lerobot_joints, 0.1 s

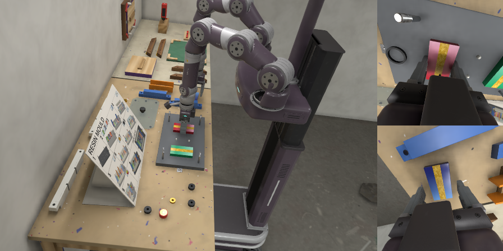R joints 27 48 41 96 1 -5 -111, 319 -319 40, 0 0 -100, 99 -12 0, 78. L joints -32 66 12 101 -7 1 -141, 358 4 33, 0 0 -100, 0 100 0, 55. Torso joints 861. Base. Camera 373 1103 922, -3 -78 -62, -99 -5 11
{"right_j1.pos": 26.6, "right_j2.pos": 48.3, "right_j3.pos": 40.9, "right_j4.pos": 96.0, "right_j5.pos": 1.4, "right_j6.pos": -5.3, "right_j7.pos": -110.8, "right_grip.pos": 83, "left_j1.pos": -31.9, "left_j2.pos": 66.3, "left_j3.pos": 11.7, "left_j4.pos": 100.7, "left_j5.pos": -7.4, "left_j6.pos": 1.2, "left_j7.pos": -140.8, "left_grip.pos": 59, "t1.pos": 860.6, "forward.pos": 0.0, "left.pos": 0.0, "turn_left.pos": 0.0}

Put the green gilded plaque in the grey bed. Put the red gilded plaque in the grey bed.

{"right_j1.pos": 26.3, "right_j2.pos": 48.9, "right_j3.pos": 41.0, "right_j4.pos": 95.5, "right_j5.pos": 1.4, "right_j6.pos": -5.5, "right_j7.pos": -110.6, "right_grip.pos": 83, "left_j1.pos": -31.7, "left_j2.pos": 67.9, "left_j3.pos": 8.7, "left_j4.pos": 102.9, "left_j5.pos": -6.4, "left_j6.pos": 0.1, "left_j7.pos": -142.2, "left_grip.pos": 72, "t1.pos": 860.6, "forward.pos": 0.0, "left.pos": 0.0, "turn_left.pos": 0.0}
